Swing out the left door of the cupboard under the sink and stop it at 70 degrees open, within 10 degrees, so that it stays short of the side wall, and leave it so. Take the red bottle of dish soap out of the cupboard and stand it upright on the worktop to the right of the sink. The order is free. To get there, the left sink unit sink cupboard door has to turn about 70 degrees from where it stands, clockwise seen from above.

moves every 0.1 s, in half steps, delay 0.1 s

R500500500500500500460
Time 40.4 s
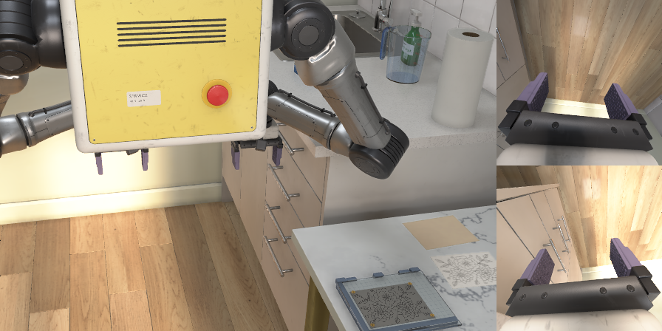C529 R509687592500600500403500476094e572646539 L428683574500600500403500475094e363642525

R498502495503502499460 L498504493
R492504487506508496460 L494508481
R483508470512516491460 L486518461
R476512455519524488460 L480526444
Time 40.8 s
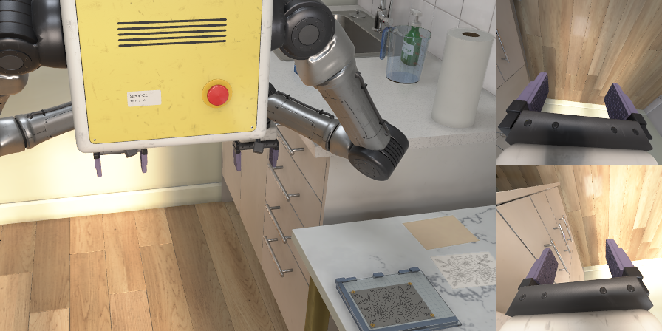C529 R508687590502600503402503480076e571647538 L428684572500600500403500476094e362643524

R474518442525530484500 L474532431
R479522433528534480500 L472534424
R485522429531536479500 L472534424
R490522428531538479500 L474536425
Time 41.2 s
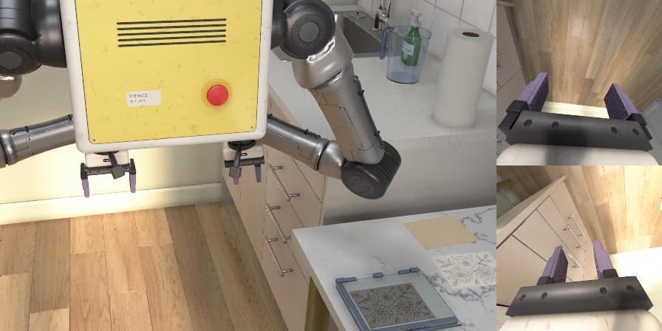C529 R504691578517597519401517503041e567652529 L422691557500600500403500475094e356644512

R498522429531538479500 L474536425
R504520429531538479500 L472536424
R509520427533538480500 L472534424e468486442
R511520428533538480500e466512418 L474534425e469484444
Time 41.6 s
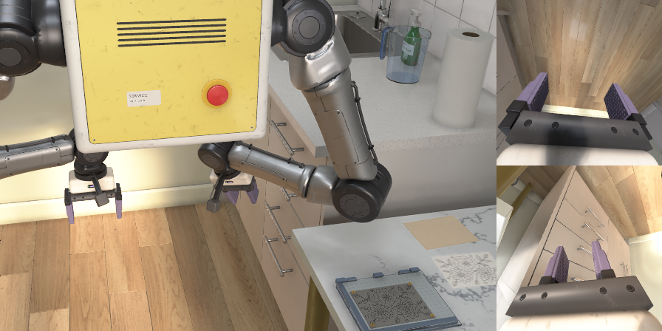C529 R503695563538587532410526535041e561657515 L416698541500600500403500475094e349643499

R514520426531538479500e456510397 L475534427e473482446
R516522425531538479500e448504385 L475532429
R521522425531538479500e446494385 L479526441
R523520425531538479500e442488390 L485520459
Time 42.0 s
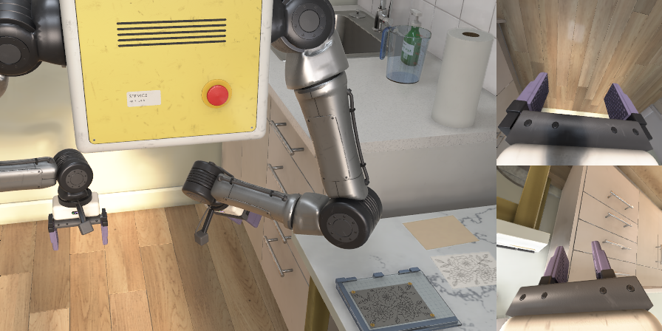C529 R507700547560571537428527564041e552659495 L411705526500600500403500475094e343640487

R526520427532538477500e440480395 L493512478
R527520425532538477500e435476402
R528520423531538479500e432472412 L499500497
R528520423533538480500e430470422
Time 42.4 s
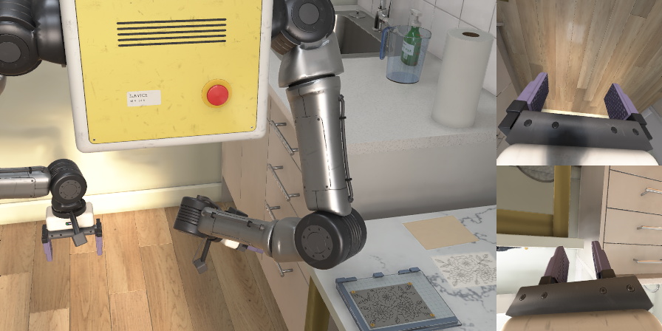C529 R512704531579552531453519586041e539655473 L410707522500600500403500475094e342638483

R526520427530536481500e428470434
R524518434526532482500e430472447
R519514447520524486500e445478465
R514510462514516490500
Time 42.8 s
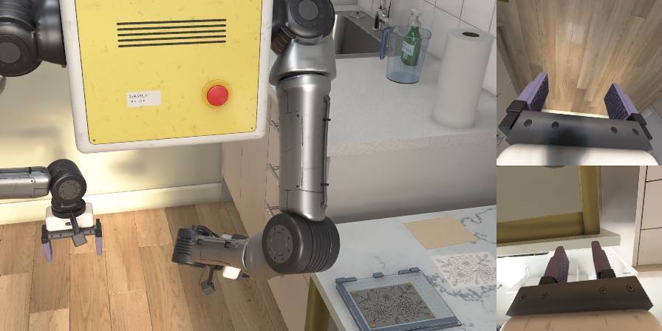C529 R517708517591537521476506597041e525649458 L410707522500600500403500475094e342638483

R509506480508510495500
hold
hold
hold
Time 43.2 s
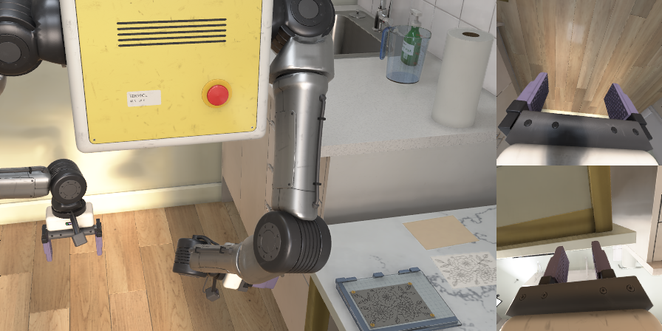C529 R519709512594531515484500599041e521647456 L410707522500600500403500475094e342638483

hold
Re508504503
Re519508511
hold
hold
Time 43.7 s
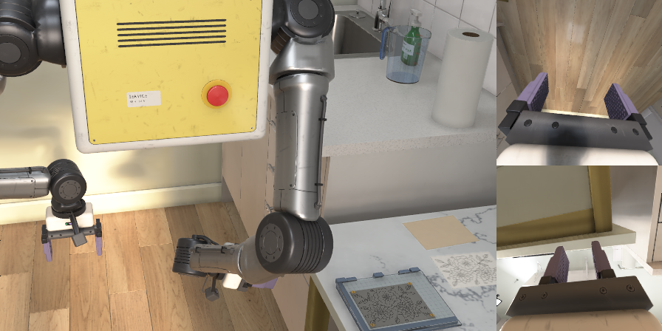C529 R519709512594531515484500599041e522648457 L410707522500600500403500475094e342638483

hold
hold
B501500500
B504500500
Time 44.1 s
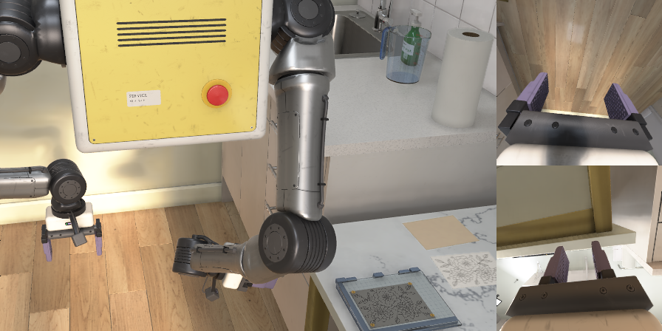C529 R519709512594531515484500599041e523648458 L410707522500600500403500475094e342638483

B508500500
B513500500
B518500500
B522500500
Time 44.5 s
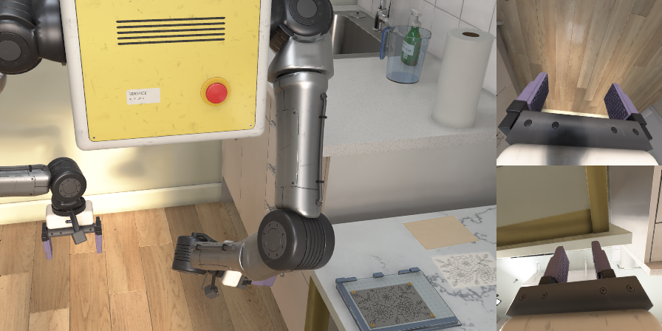C529 R518709515594531515484500599041e522648461 L409707524500600500403500475094e341638486

B527500500
B531500500
B535500499
B539500499
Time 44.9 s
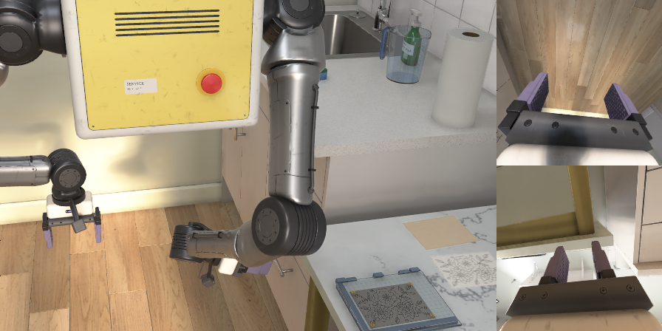C529 R516709525594531515484500599041e520648471 L406707535500600500403500475094e338638496

B543500500
B546500500
B550500500
B554500499
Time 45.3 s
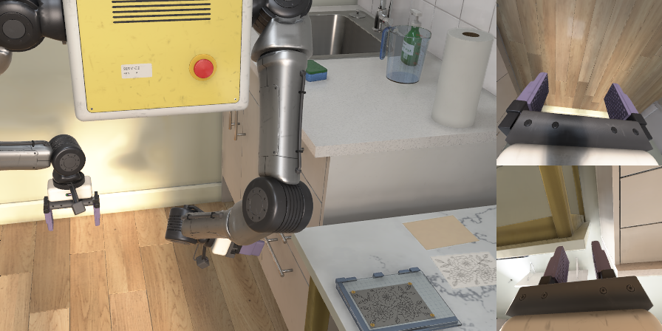C529 R511709543594531515484500599041e515648488 L402707552500600500403500476094e334638513

B557500500
B560500500
B563500500
B565500499
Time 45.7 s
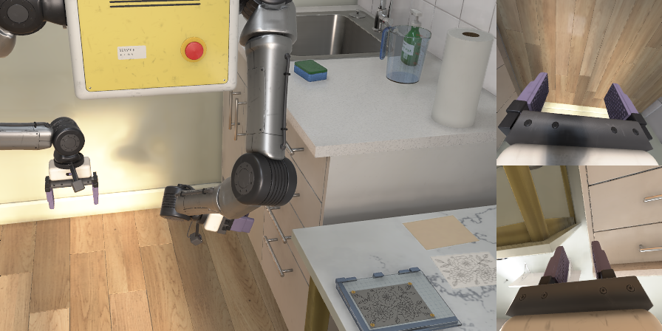C529 R505709566594531515484500599041e510648511 L396707575500600500403500476094e328638537

B568500499
B570500499
B572500500
B573501500
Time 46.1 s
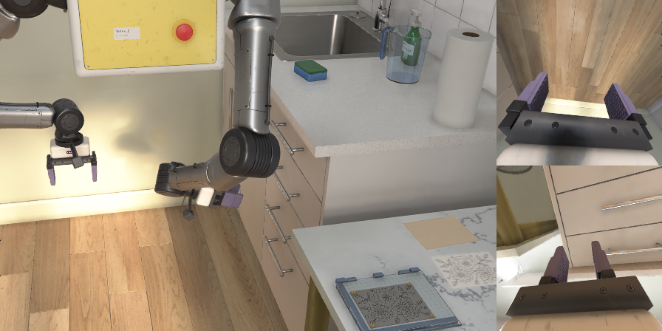C529 R499709593594531515484500599041e503648538 L389707603500600500403500476094e321638564

B575501500
B576500499
B577500499
B578500499
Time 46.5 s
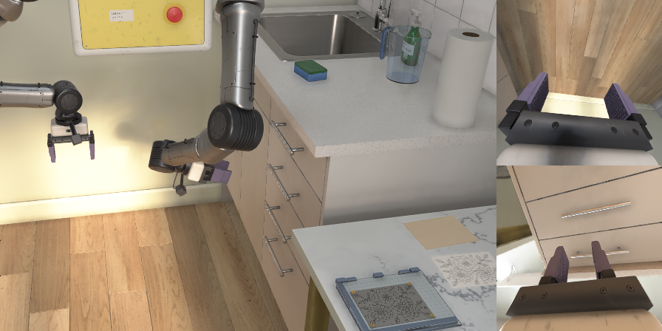C529 R491709623594531515484500599041e495648569 L381707633500600500403500476094e313638595

B578500500
B578501500
B578501499
B578500499
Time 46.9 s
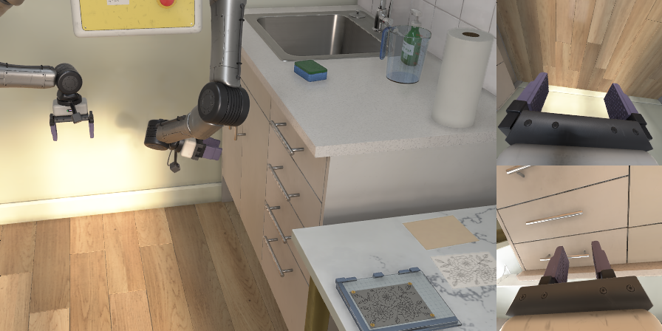C529 R483709655594531515484500599041e487648600 L374707666500600500403500476094e305638627

B577500499
B576501500
B575501500
B573500500
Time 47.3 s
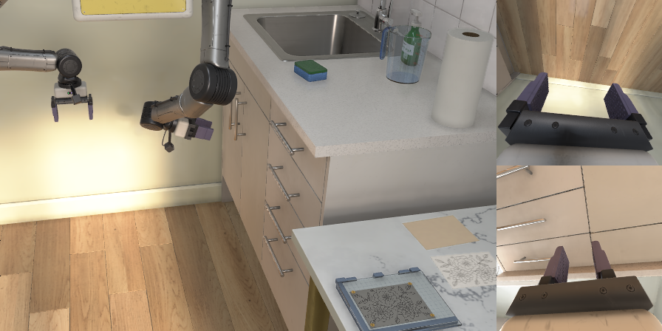C529 R475709687594531515485500599041e479648632 L366707697500600500403500476094e297638659

B572500499
B570501499
B567501499
B565501500
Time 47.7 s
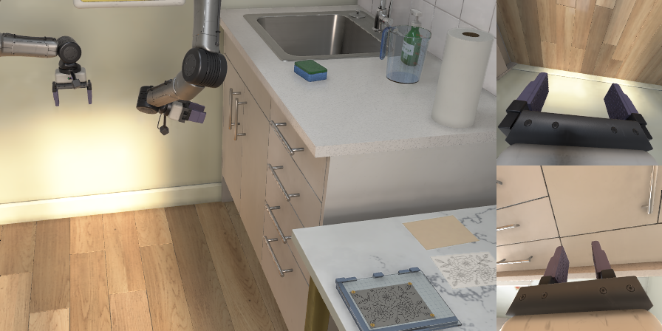C529 R468709716594531514485500599041e471648661 L359707727500600500403500476094e290638689

B563501500
B560500500
B556500499
B553501499
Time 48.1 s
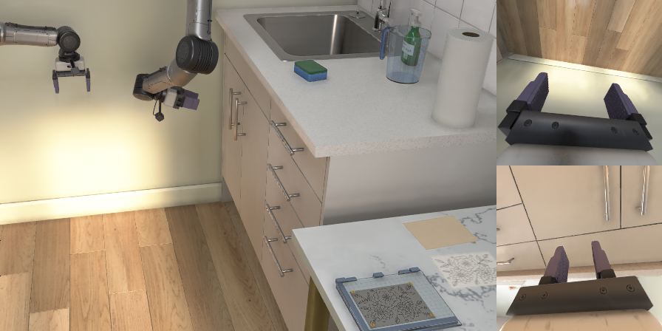C529 R461709742594531514485500599041e465648687 L352707753500600500403500477094e284638714

B549501500
B546500500
B542500500
B539501500
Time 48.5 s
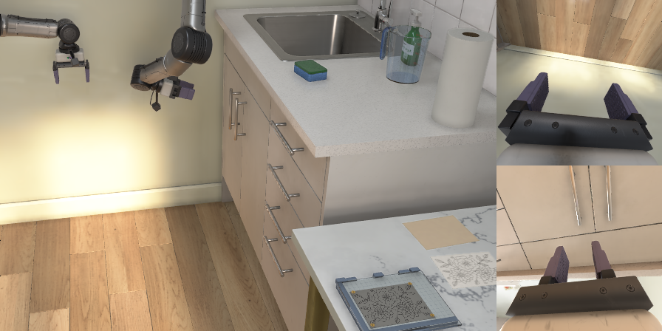C529 R456709762594531514485500599041e460648708 L347707773500600500403500477094e278638735

B534501500
B530500499
hold
hold
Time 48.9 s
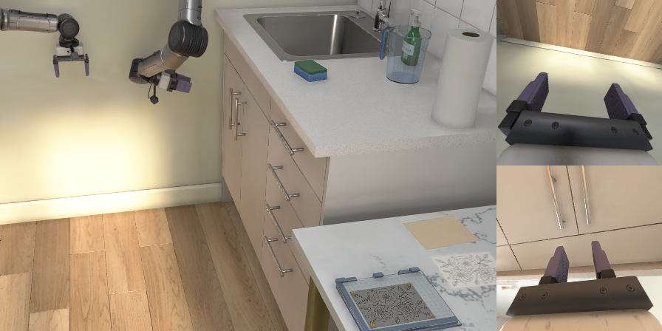C529 R452709777594531514485500599041e456648722 L343707788500600500403500477094e275638750

hold
hold
hold
hold
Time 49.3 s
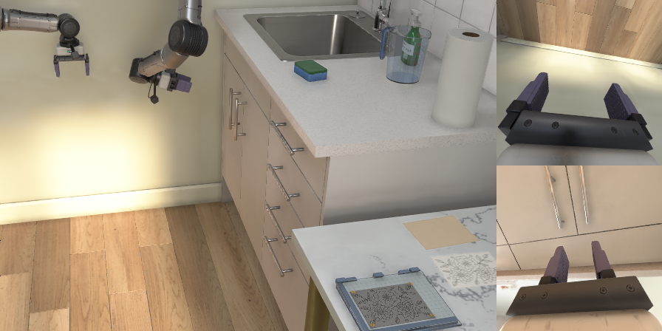C529 R452710776594531514485500599041e456648723 L343707787500600500403500477094e275638750

hold
hold
hold
hold
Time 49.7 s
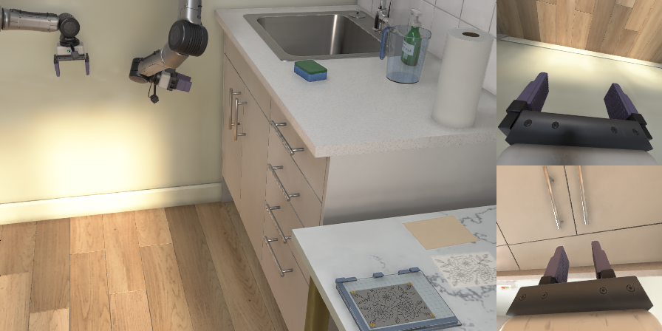C529 R452709777594531514485500599041e456648723 L343707788500600500403500477094e274638751

hold
R500508500e500508500 L500508500e500508500
R500524500e500524500 L500524500e500524500
R500542500e499540502 L500542500e500540500
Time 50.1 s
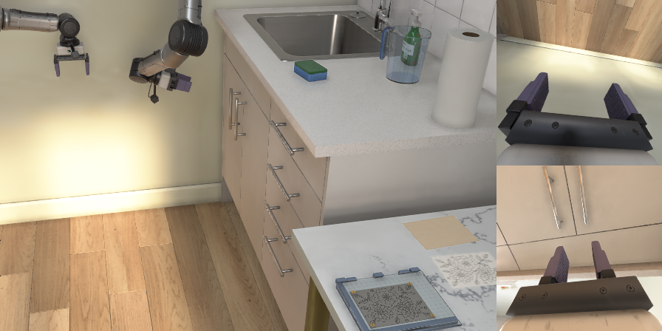C529 R452710777594531514485500599041e455649723 L343708789500600500403500477094e275638751

R500550500e499546502 L500550500e503546499
R500552500e497546503 L501552498e503546499
R500546500e499544502 L500546500e500544500
R500534500e503540497 L500534500e497540501
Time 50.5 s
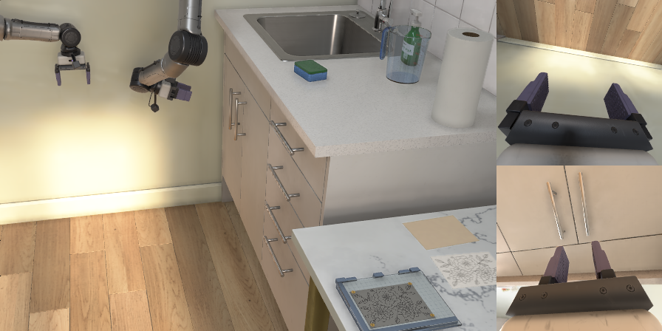C529 R452720777594531514485500599041e455658724 L343718789500600500403500477094e275647750

R500516500e505526493 L499516502e496526501
L500504500
hold
hold
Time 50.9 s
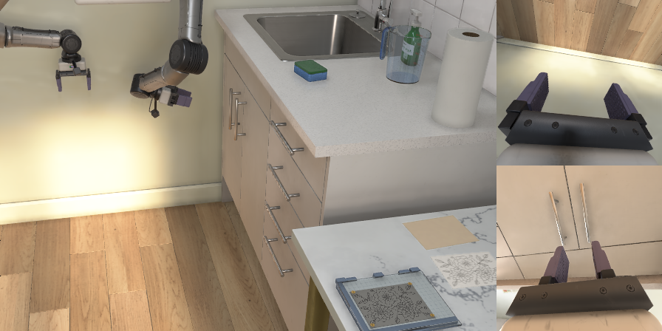C529 R452724777594531514485500599041e456664723 L343722789500600500403500477094e274653751

hold
R513506505499498502500e498494493
R531512509498496506500e503488486
R557518514498492510500e529488485
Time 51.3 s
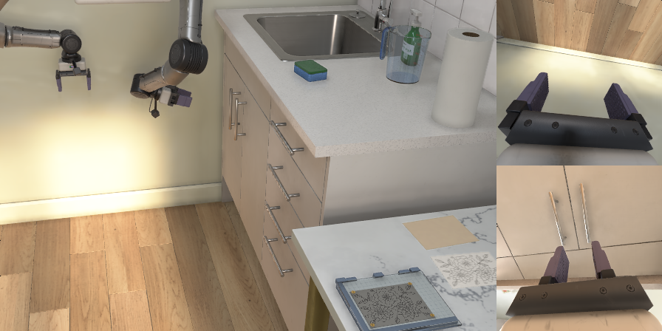C529 R453725778594532514485500599041e455663722 L343722789500600500403500477094e275653751

R577524521497488514500e560492492
R596528528496486516500
R600530530496486518500
R589526526497488514500
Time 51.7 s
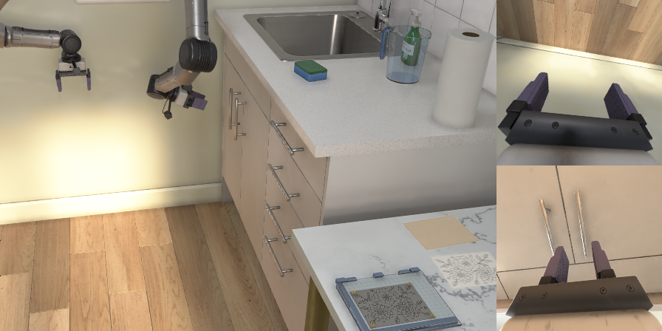C529 R468730782589540520477501597041e466661721 L343722789500600500403500477094e275653751

R573518522498492510500
R562512518500496506500
R553508517499498504500e543494511
R546506514499498502500
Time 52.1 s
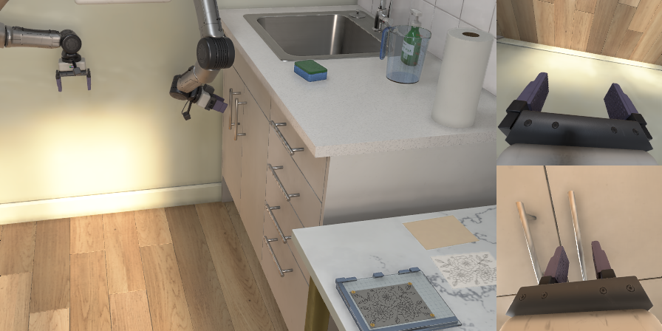C529 R485734787584548525471500596041e478659722 L343722789500600500403500477094e274653751

R536504513
R519502505
hold
hold
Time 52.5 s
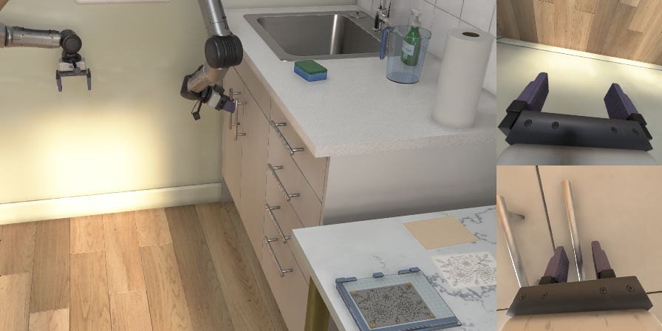C529 R492735789584548526470500596041e484659724 L343722789500600500403500477094e275653751

R500500500500500500460
hold
hold
hold
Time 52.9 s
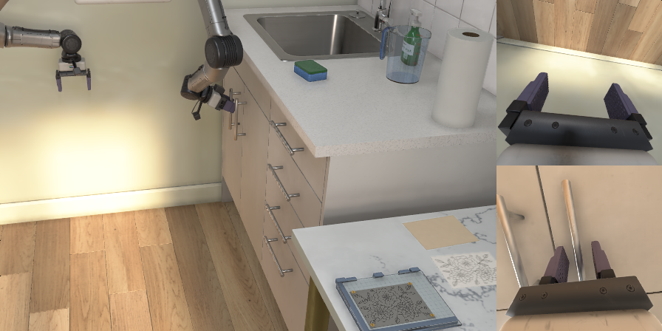C529 R492735789584548526470500596036e484658724 L343722789500600500403500477094e275653751

hold
hold
hold
hold
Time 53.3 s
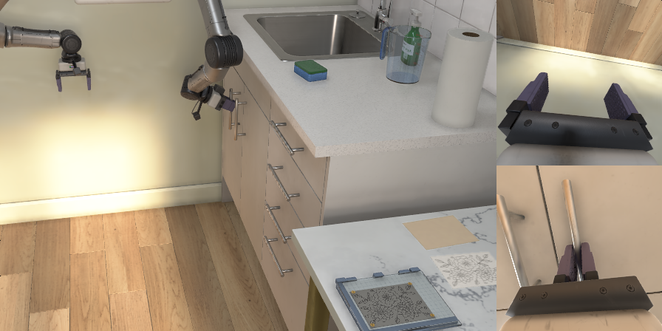C529 R492735789584548526470500596012e484658724 L343722789500600500403500477094e275653751

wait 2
R489500500
R475498499
R456498499500502500500
R438498501
R418500504
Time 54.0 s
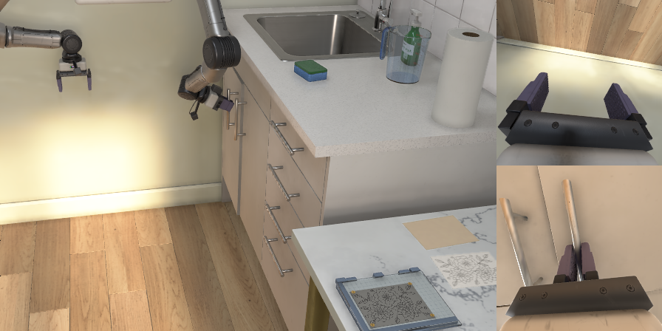C529 R489735789584548525472500596012e481660723 L344722789500600500403500477094e275653751

R404500508500500500500e445520510
R399500515499502502500e439524516
R400500524499502502500e435526521
R402500531e433526527
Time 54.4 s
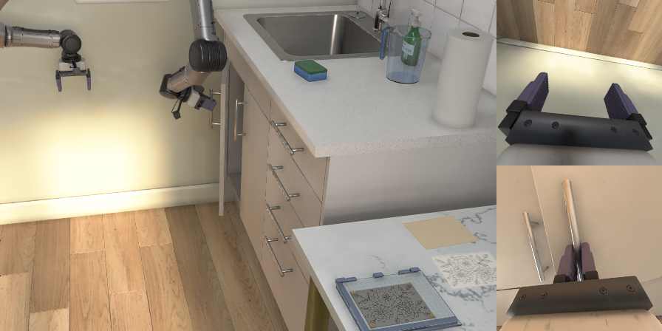C529 R471735789585548523474500597012e469664725 L343722789500600500403500477094e275653751

R404500538500500500500e435526534
R407500545
R411500551500500500500
R416500557499502502500
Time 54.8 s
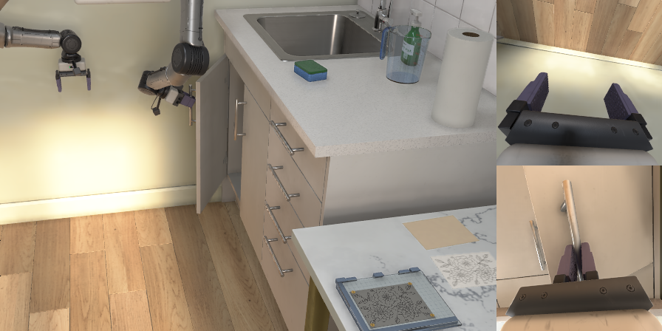C529 R451735796585548521476500597012e455669732 L343722788500600500403500477094e275653751

R418500562e450526567
R422500570500500500500e469530585
R429500574500500500500e473528592
R437500575e474522597
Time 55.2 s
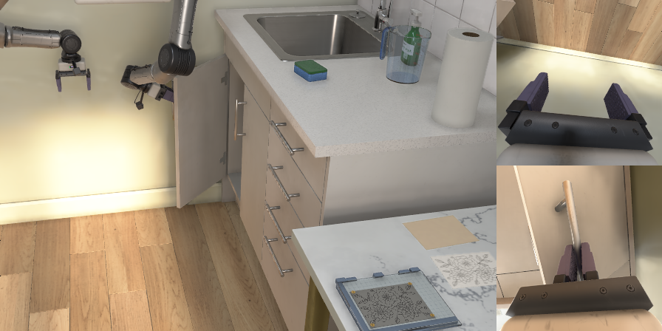C529 R434735808586548519479500598012e443675746 L343722788500600500403500477094e275653751

R445500576500500500500e474516595
R457500567500502500500e476512585
R466500560e484508573
R477500545e493504555
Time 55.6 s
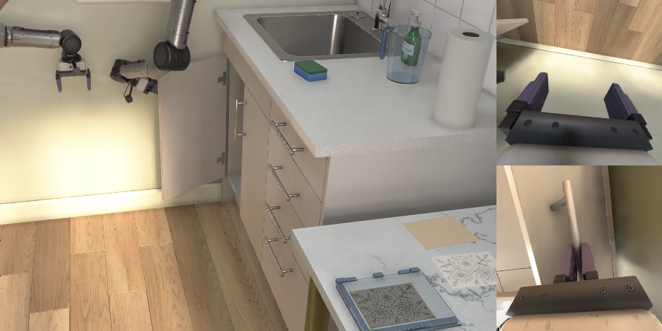C529 R422735822586548516481500598012e437678765 L343722789500600500403500477094e275653751

R487500531e497502537
R495500515e501500520
hold
R501498503
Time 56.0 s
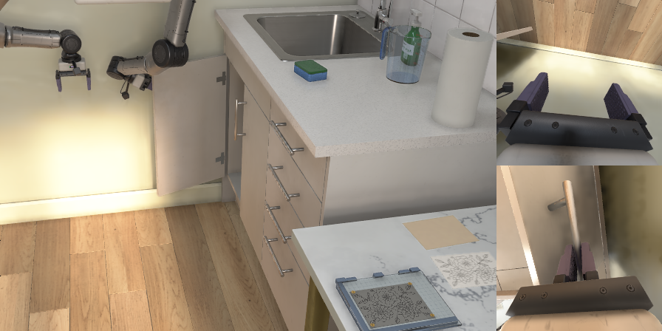C529 R418735829586548516482500598012e435678773 L343722789500600500403500477094e275653751

hold
R501498503500498500518
hold
hold
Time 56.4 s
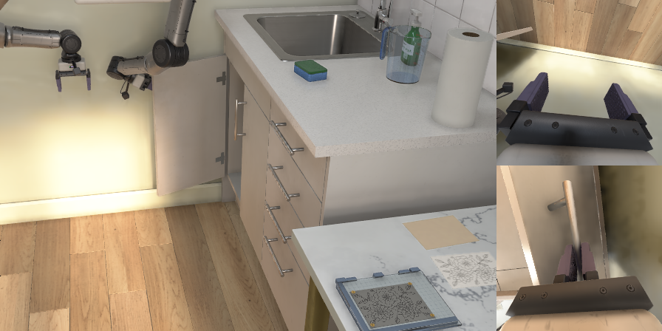C529 R418735828586548517481500598012e436678774 L343722788500600500403500477094e275653751

hold
hold
hold
R499502497
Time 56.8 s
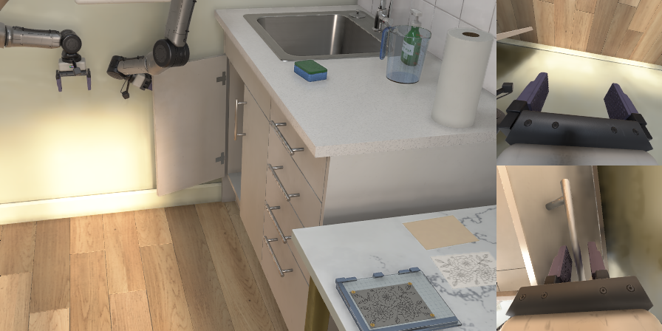C529 R418734829586548517480500598030e436678774 L343722789500600500403500477094e275653751

R490500498499498504500
R478498496497496509500
R458498491496494518500e496500494
R443500488494490523500e500500500
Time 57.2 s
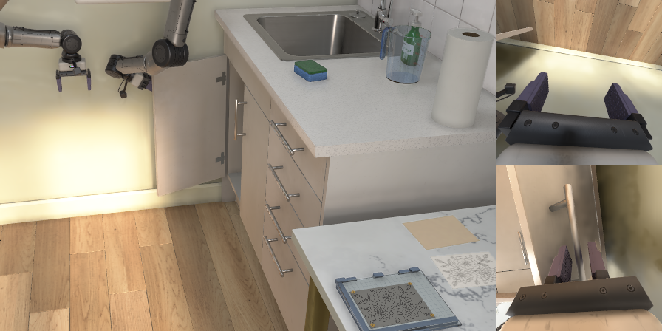C529 R415734828583553518479500598030e435678773 L343722789500600500403500477094e275653751

R430498483492488529500e502500505
R427496472491488531500e500500494
R451496440494488523500e509500458
R484498409498488512500e521496425
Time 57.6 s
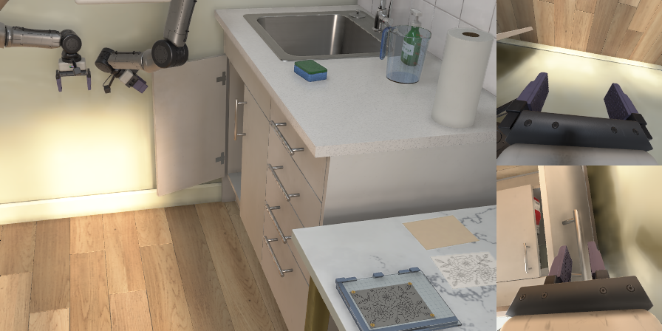C529 R401733824569569521470500596030e435678773 L343722789500600500403500477094e275653751

R511498393499490504500e530492411
R522498393500492500500e526486403
R527498397501492498500e528480404
R530500400501492496540e529476406
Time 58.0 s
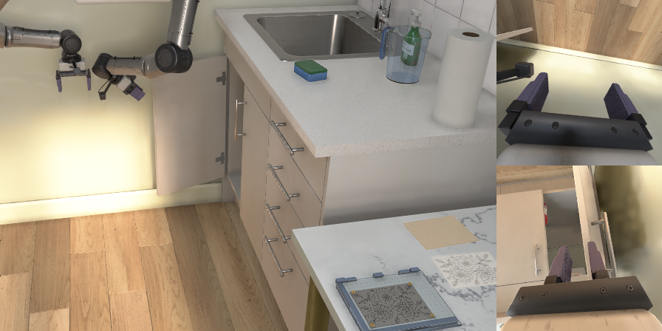C529 R403733802565571526464500593030e440677755 L343722789500600500403500477094e275653751

R543502405502496494540e529468406
R560506411502500494540e538468418
R578508426503504492540e549472435
R591512443503508491540e545472440
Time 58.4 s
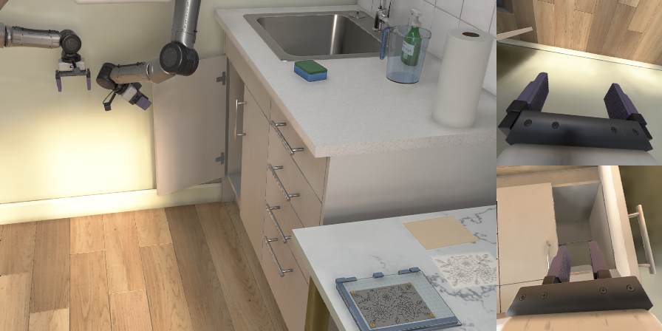C529 R413734782567569528461500592038e447671736 L343722788500600500403500477094e275653751

R599516461503512491540e543474452
R602518471502514490540e547480470
R606518479502516490534e553488483
R607518481503516491500e551488489
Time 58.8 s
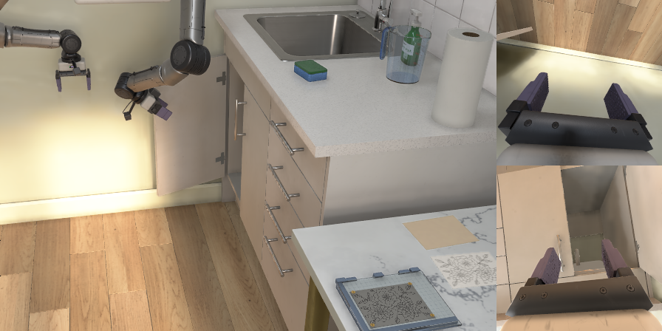C529 R433737774574564523470501595074e457666726 L343722789500600500403500477094e275653751

R597516484503514491500e546490491
R582514485503512492500e538490495
R559510489502510494500
R539506493501508496500
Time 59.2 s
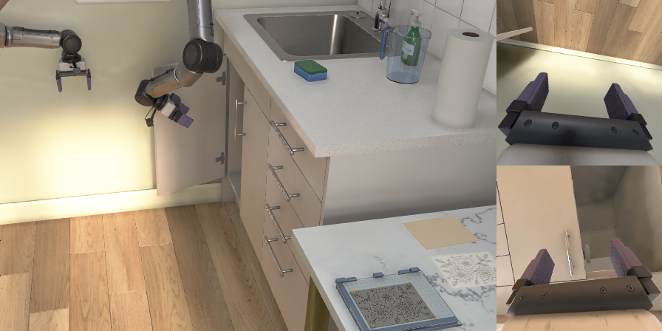C529 R453740770579559517479500598094e467663724 L343722789500600500403500477094e275653751

R518504496
R507502498
hold
hold
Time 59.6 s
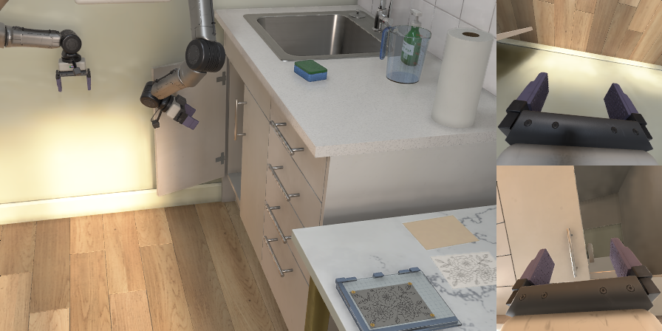C529 R457741770580557515482500598094e469663724 L343722789500600500403500477094e275653751

hold
R497504501 L500504500
R498512499e500514500 L500512500e500512500
R500520500e502524501 L500520500e497522501
R500528500e503532499 L500528500e497530501
